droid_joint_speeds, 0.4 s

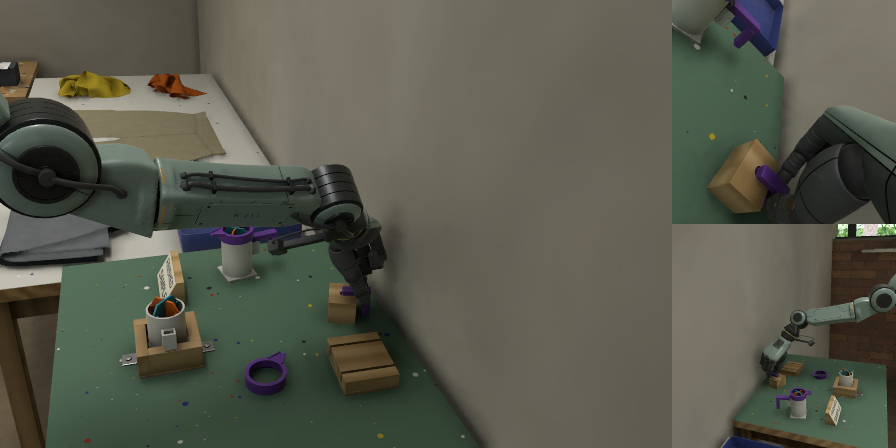R joints 11 42 37 33 -49 -82, 828 -55 50, 27 -20 -94, 64 77 2, 2, tips 19 41 149, 21 71 150, 8 53 89, -13 49 79. Torso joints 776. Base. Camera 251 -673 597, 57 69 -45, 79 -61 5

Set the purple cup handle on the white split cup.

[0.00, -0.04, 0.16, -0.05, -0.10, 0.08, 1.00, 0.003, 0.022, -0.008, 0.003, -0.022, -0.008, 0.000, 0.001, -0.012, 0.000, 0.000, -0.008, 0.000, 0.000, 0.000, 0.000]
